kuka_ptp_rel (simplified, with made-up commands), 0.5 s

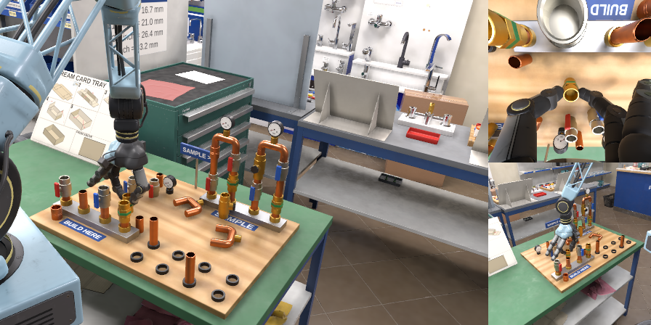R joints -31 48 13 106 -20 29 -48, 544 416 75, -1 0 -100, -26 97 0, 23, tips 0 -22 175, 30 121 160, 0 25 177, -30 122 160. Torso joints 593. Base. Camera -1 -558 718, 65 63 -42, 72 -69 9

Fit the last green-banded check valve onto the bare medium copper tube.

PTP_REL {A1 -0.16, A2 -2.66, A3 0.79, A4 1.21, A5 0.63, A6 1.50, A7 0.38}
GRIP(7.4)
SET_thumb({thumb_x 0.0, thumb_y 3.4, thumb_z -0.6})
SET_index({index_x 0.0, index_y -12.4, index_z 9.4})
SET_middle({middle_x 0.0, middle_y -3.8, middle_z -1.1})
SET_ring({ring_x 0.0, ring_y -11.4, ring_z 7.4})
